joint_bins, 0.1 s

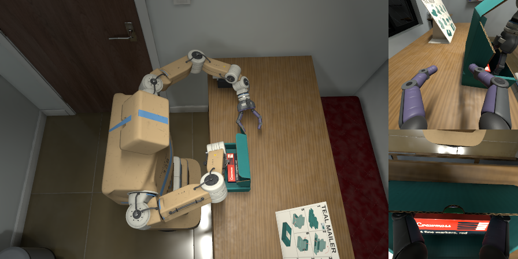R joints 100 -16 -119 82 -61 3 97, 370 6 17, 14 1 -99, -2 100 1, 106, tips 0 -61 146, 0 61 146. L joints 67 48 -75 72 -35 43 138, 511 180 147, 21 -93 -31, -98 -22 0, 64, tips 0 40 146, 0 -40 146. Torso joints 455. Base. Camera 256 -403 1501, -2 39 -92, 100 0 -3

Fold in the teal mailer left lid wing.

128 128 128 128 128 128 128 213 128 128 128 128 128 128 129 125 126 128 126 131 126 134 128 128 128 128 128 128 128 128 128 128
